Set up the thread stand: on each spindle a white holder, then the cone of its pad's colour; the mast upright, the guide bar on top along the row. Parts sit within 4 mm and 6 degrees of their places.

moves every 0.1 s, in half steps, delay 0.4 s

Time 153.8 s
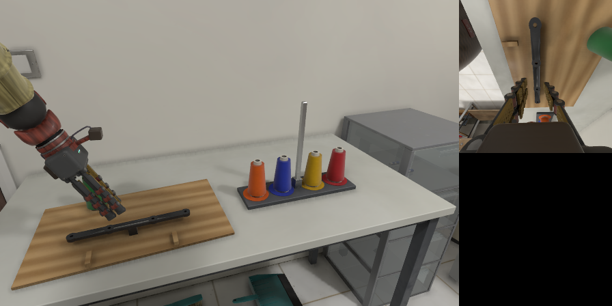C526 R426602389541590514467500594038e431475302

hold
hold
hold
hold
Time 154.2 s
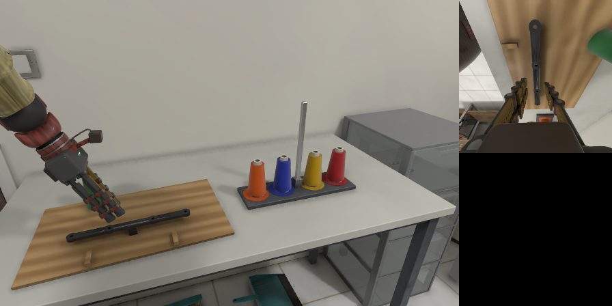C526 R426603389540591514467500594038e430475303

R506498501
R507498499
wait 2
R504504502500500500512
R509514505
R518530509
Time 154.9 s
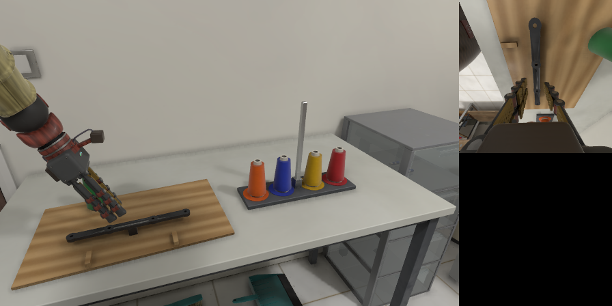C526 R427603389540591514467500594038e430476303

R522540511500502500500
R522540508
R518536506
R515528503
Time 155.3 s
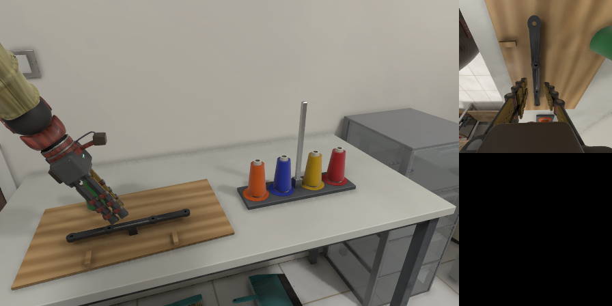C526 R428606390540591514467500594039e430476304

R513520500
R510514500
R507510502
R504504502
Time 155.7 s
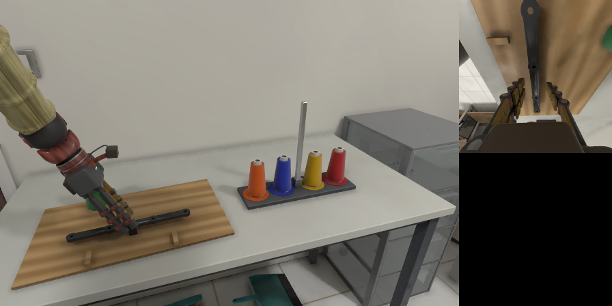C526 R432615392540591513468501595050e429479311

hold
hold
R502496496501500502463
hold
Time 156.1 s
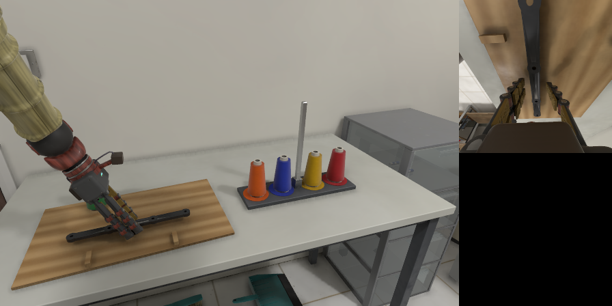C526 R434618393540591513468500595050e429481313

R502498499
hold
hold
hold
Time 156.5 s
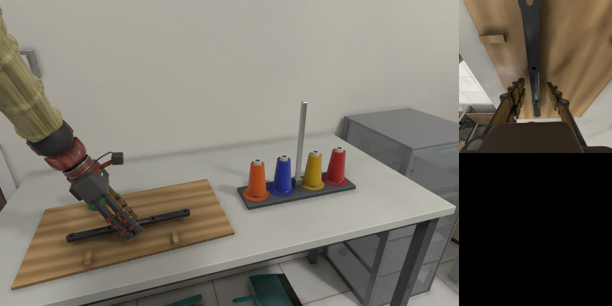C526 R434618393540591514468500595050e429481313

hold
hold
hold
hold
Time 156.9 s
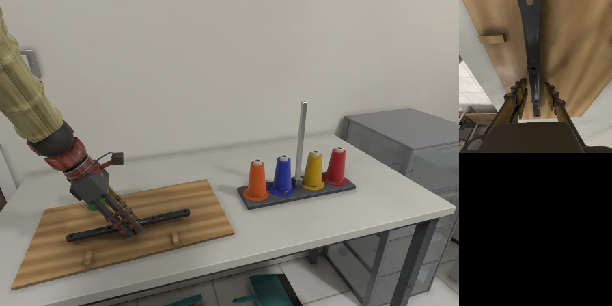C526 R434618393540591514468500595035e429481313

hold
hold
R502496499500500500490
R502488499
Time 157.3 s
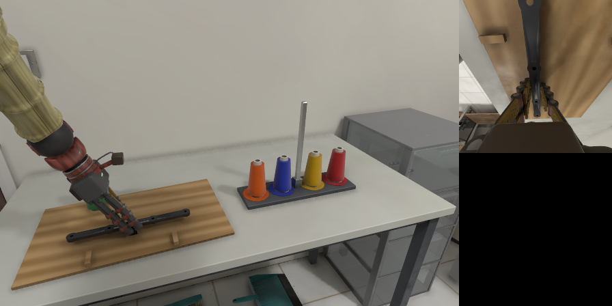C526 R434618393540591514468500595021e429481313

R502478499
R502470499
R502466499
R502472499
R502482499
R503490500
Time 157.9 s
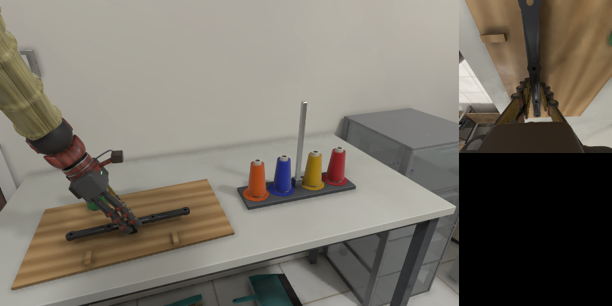C526 R434616393540591514468500595021e429480312

hold
R502496499
hold
hold
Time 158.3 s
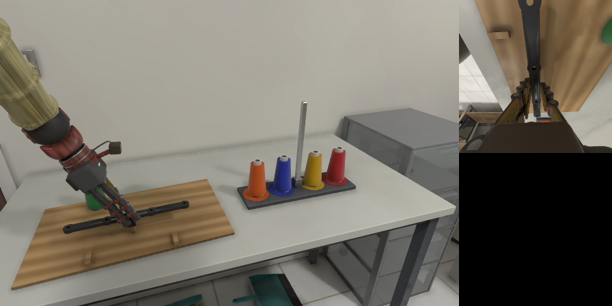C526 R434611393540591514468500595021e430478309

hold
R504484499
R511470501
R531452506
R550440511
R566432518
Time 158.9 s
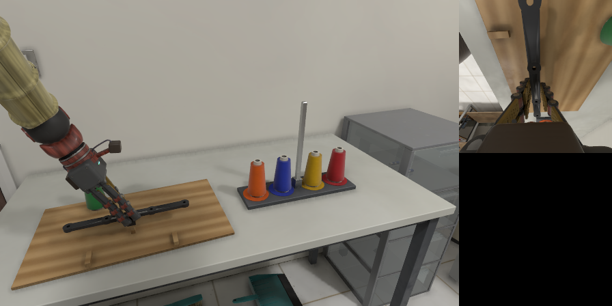C526 R434611393540591514468500595021e430478309

R580434522499502498500
R589438523
R590440525
R590440525502502499500
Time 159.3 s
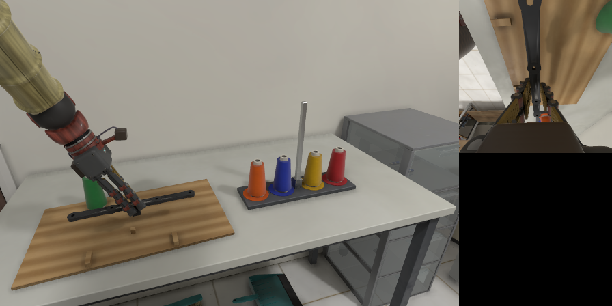C526 R439602394540591514468500595021e433475304

R590440525
R593440525
R591440526500502497500
R590442525
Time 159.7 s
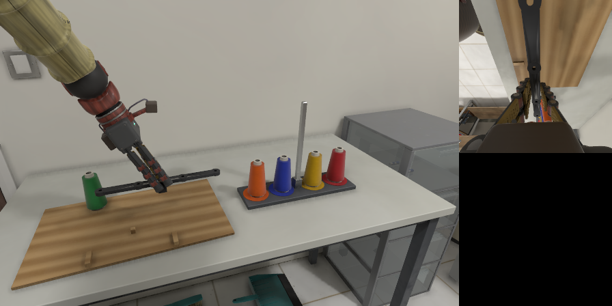C526 R458589399540591513469500595021e438472301

R590442525
R590440525502502499500
R590440525
R590440525
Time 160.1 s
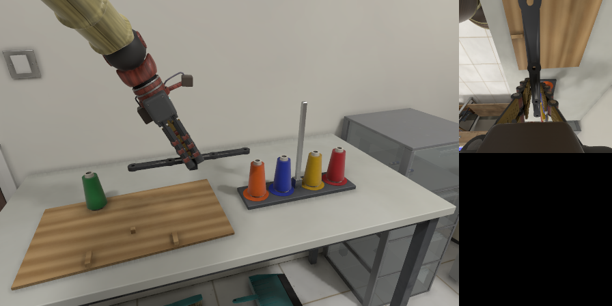C526 R478576405539591512470500595021e442470301

R590440525
R590442525500502497500
R590444525
R591446523
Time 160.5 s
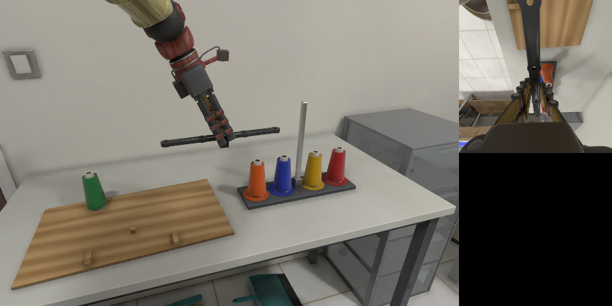C526 R497564411540591512471500596021e446469305

R591450523502502499500
R587460522
R579470521
R561480515
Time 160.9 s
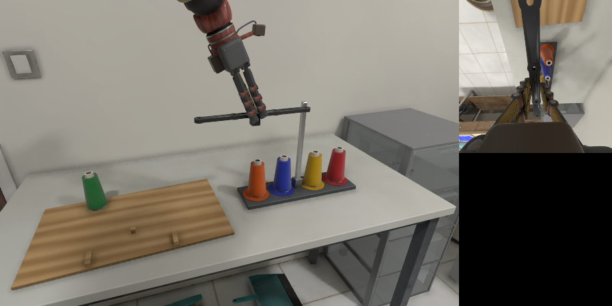C526 R517552417540591511472501596021e453470312

R544488510
R525494505
R511498501
R504496499
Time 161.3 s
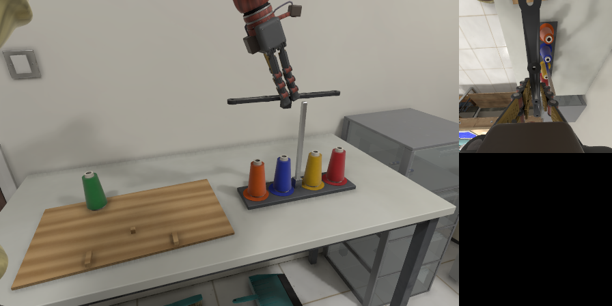C526 R537544422540591510473501596021e461473321

R503496497
hold
hold
hold
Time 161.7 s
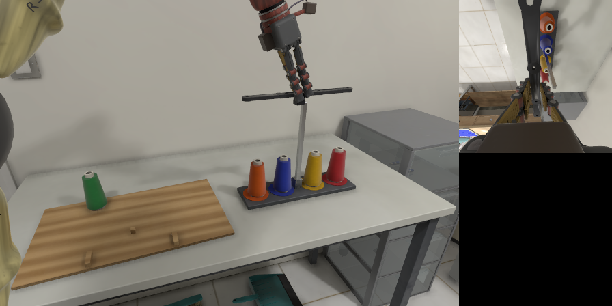C526 R544544424540591511473501596021e465475324

R497496497
hold
hold
R496496495
R493496495
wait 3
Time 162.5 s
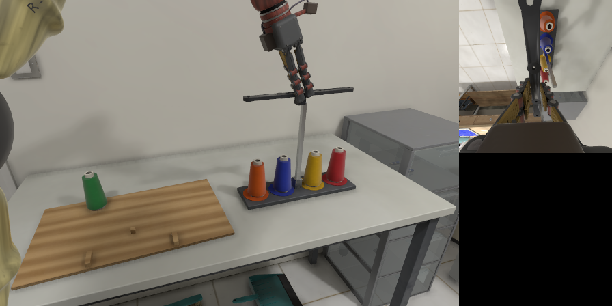C526 R544544424540591511473501596021e465475324

hold
hold
hold
hold
hold
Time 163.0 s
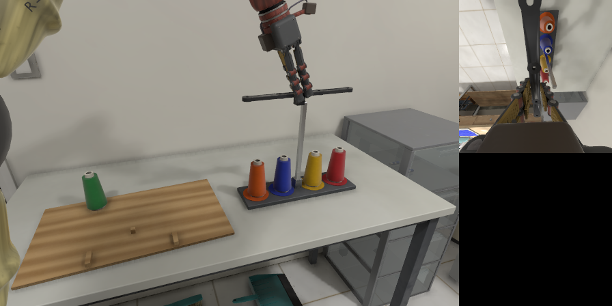C526 R544544424540591511473501596021e465475324

R504496507
R509496521
R516498539
R520500550
R523502554
R520500550
R515504537
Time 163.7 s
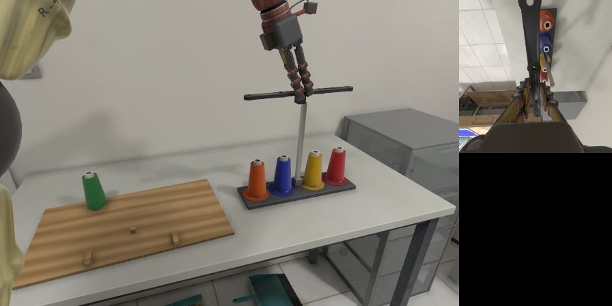C526 R545544427540591511473501596021e466476326

R509506521
R502508506
R499506498502500499500
R497506497
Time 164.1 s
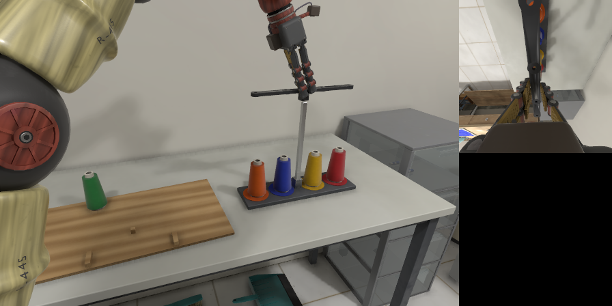C526 R550545439540591510473501596021e472484338

R497508497
R499508498
R500506497
hold
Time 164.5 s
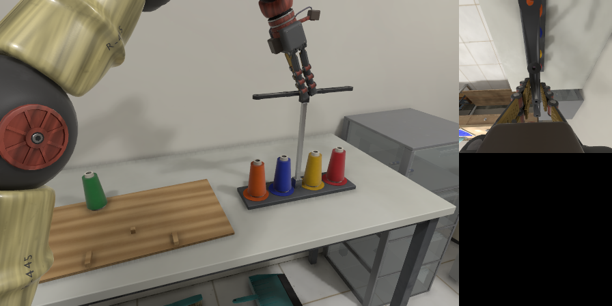C526 R551547441541591511473500596021e473486340

hold
R497494497
hold
R497498497
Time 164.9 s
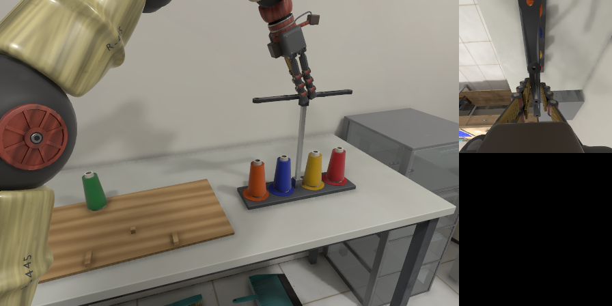C526 R551550441541591511473501596021e473486340

R497506497
R499512496
R499514496
R497510497
R497504497
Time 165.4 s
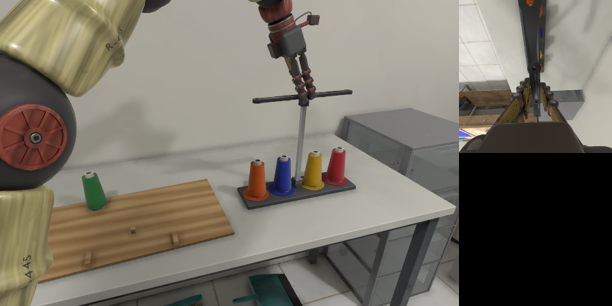C526 R551550441541591511473500596021e473486340

hold
hold
R500504497498500501535
hold
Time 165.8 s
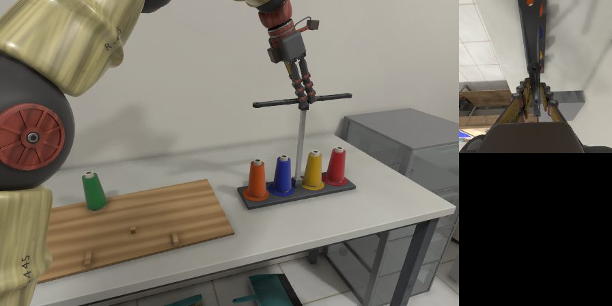C526 R551552441541590511473500596021e473486340

R497504497
hold
hold
hold
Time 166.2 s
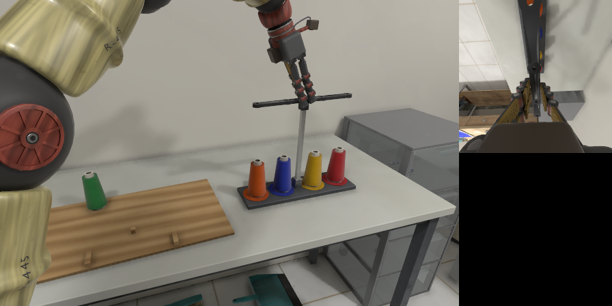C526 R551552441541590511473500596021e473487341

hold
hold
hold
hold
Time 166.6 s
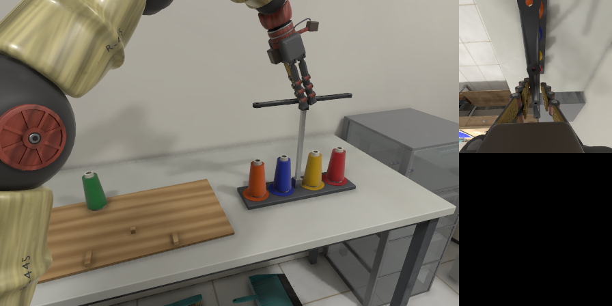C526 R551554441541591511473501596028e473487341

R496492495
R491480495
R482460491
R471442487
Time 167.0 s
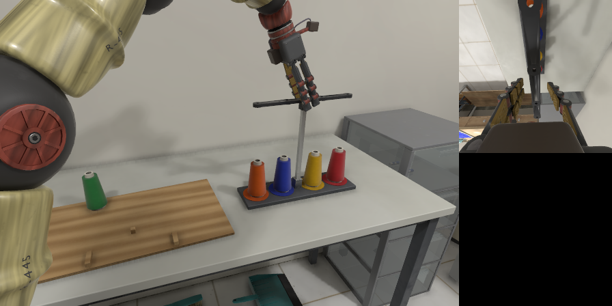C526 R551553441541591511473501596056e473487341

R460434473
R451436452
R444446435
R440458423
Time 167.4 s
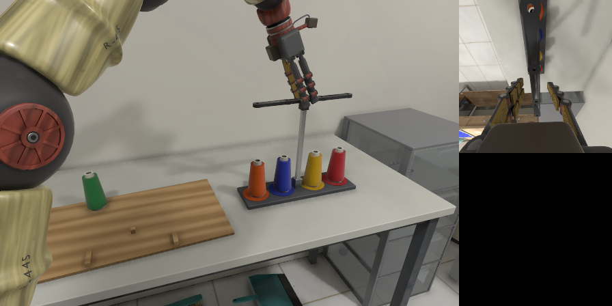C526 R550550441541591511473501596056e472485340

R444470425
R454480437
R466488453
R478496469
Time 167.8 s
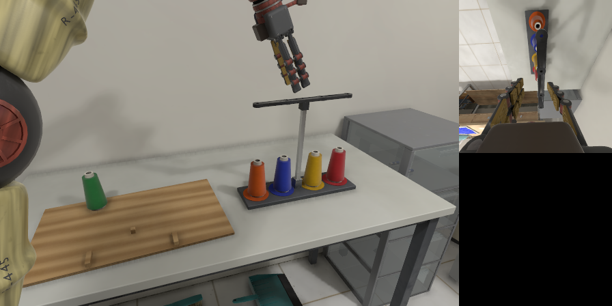C526 R540537432541590511473500596056e465477329

R488496482
hold
hold
hold
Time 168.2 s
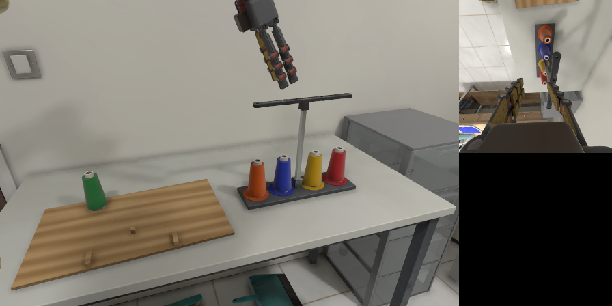C526 R530533418541590511473500596056e457470315

hold
hold
hold
R497496497
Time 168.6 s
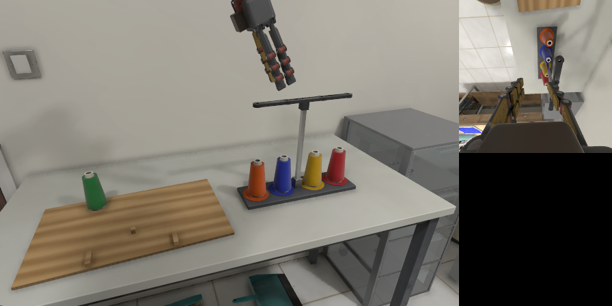C526 R528533416541591511473501596056e456469313

hold
hold
hold
hold
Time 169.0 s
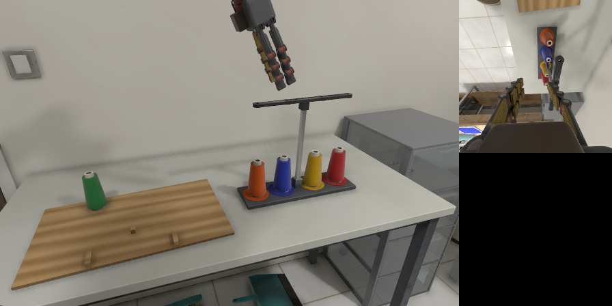C526 R528533416541591511473501596056e456469313

hold
hold
hold
hold
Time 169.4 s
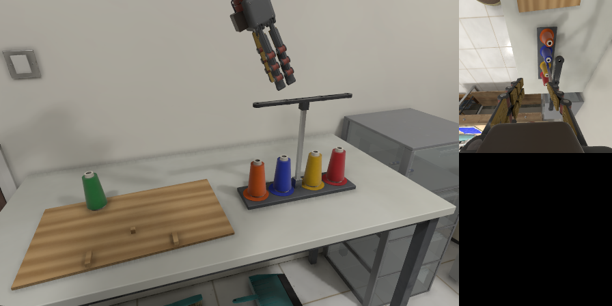C526 R528533416541591511473501596056e456469313

done
